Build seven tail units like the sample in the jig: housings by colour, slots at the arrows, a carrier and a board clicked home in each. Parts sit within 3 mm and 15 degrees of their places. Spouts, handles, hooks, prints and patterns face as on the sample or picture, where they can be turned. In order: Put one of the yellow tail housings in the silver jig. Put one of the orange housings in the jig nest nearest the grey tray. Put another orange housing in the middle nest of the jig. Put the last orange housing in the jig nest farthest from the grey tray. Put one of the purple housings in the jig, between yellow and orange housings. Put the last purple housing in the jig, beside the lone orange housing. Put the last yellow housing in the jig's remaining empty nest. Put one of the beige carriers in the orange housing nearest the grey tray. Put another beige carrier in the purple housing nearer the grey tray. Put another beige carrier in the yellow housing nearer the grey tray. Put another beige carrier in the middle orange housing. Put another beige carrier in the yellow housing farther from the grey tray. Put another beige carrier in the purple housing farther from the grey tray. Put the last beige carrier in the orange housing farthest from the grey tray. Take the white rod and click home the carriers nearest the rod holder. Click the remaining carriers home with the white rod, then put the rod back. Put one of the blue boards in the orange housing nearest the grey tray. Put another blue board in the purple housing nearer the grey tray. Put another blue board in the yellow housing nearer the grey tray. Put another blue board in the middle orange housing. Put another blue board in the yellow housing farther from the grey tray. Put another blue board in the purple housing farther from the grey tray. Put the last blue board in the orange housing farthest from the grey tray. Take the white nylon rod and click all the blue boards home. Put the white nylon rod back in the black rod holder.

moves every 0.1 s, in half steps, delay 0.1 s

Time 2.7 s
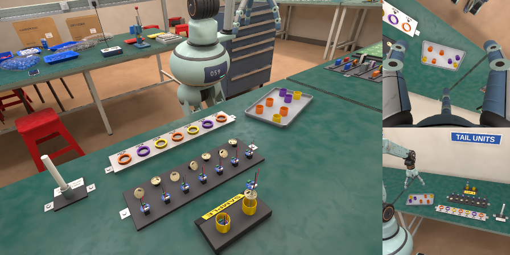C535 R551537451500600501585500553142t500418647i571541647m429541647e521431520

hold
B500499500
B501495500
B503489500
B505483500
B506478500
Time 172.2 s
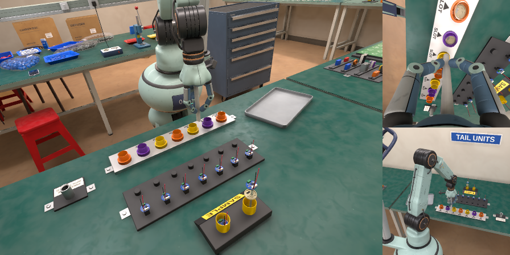C535 R500584402500600500531500405010t500487646i511507646m489506647e489457458

R532514519
R516526507
R504532501
R500528500
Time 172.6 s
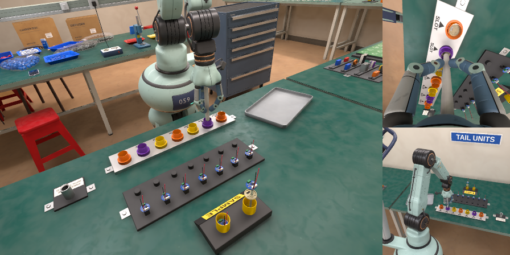C535 R506588405499600500531500405010t500487646i511507646m489506647e492458458

R498518500
R498518500
R500522502
R500530502
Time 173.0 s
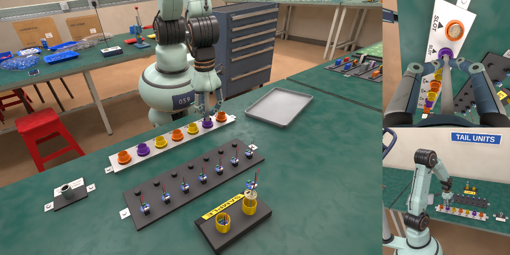C535 R506592405500600500531500405009t500488646i511507646m489506647e493459455

R498536500
R498536500
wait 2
R500514502
R500492502
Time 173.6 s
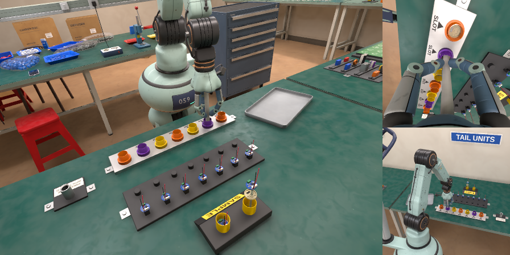C535 R506592405500600499531499405009t500487646i511506646m489506646e493460454

R500474500
R500460502
R509464506
R522478512500504500500
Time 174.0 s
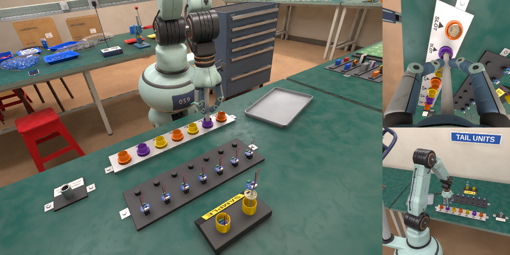C535 R506587405500600500531500405010t500487646i512507646m489506647e491457459

R545490525500510500500
R559498534500512500500
R550508530500510498500
R532514519502506498500
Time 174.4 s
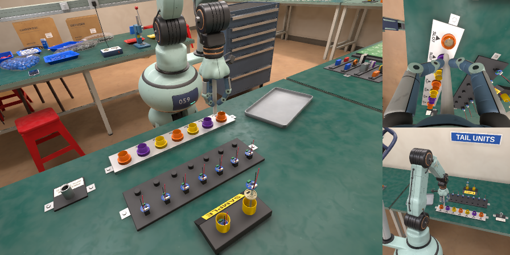C535 R514584410499600499525500403010t500487646i512507646m489506647e493456463

R516522507
R506528501
R500526500
R498518500
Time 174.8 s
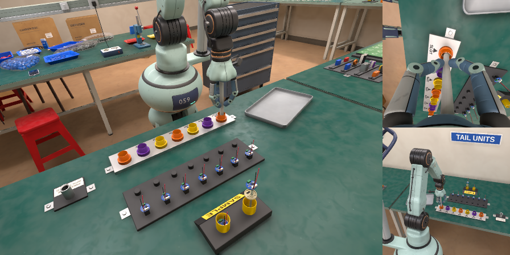C535 R519589413500600500523500403010t500487646i512507646m489506647e495458460

R498510500
R500506500
R500504500500490500500
R500502500500482500500
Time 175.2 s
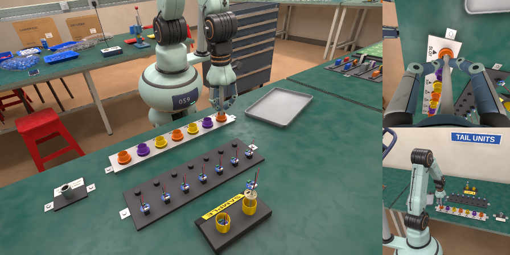C535 R519591413500600500523500403010t500487646i512507646m489506647e496458458

R500504500500486500500
R500506500
R500512500
R500522500
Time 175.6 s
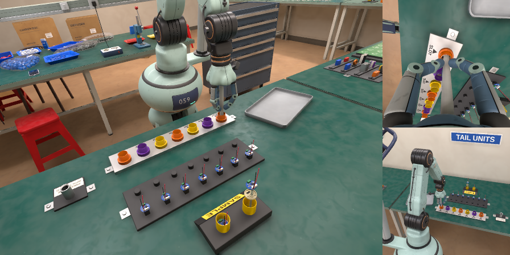C535 R519591413500600500531500405010t500487646i511507646m489506647e496459458

R500530500
R500536500
R500538500
hold
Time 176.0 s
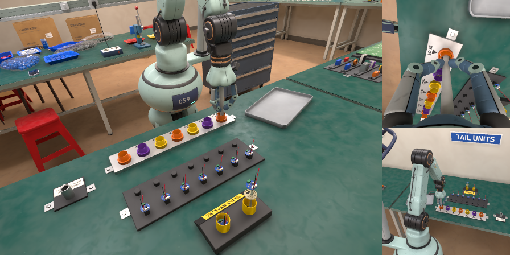C535 R519592413500600499531499405009t500487646i511506646m489506647e497459458

hold
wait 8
R500520502
R500502502
R500474500
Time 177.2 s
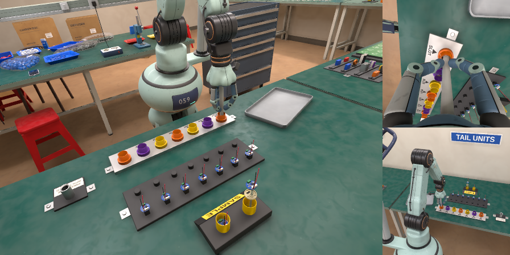C535 R519592413500600500531500405010t500487646i511507646m488506647e496459458

R493450497500500500500
R473456484
R452476468
R430492449
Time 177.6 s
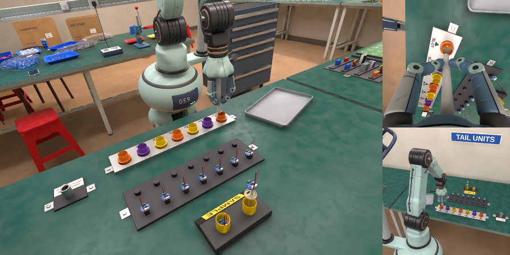C535 R515584410500600500531500405010t500487646i511507646m489506647e493456463

R414498440
R403500434
R398500431
R394500427498500502500
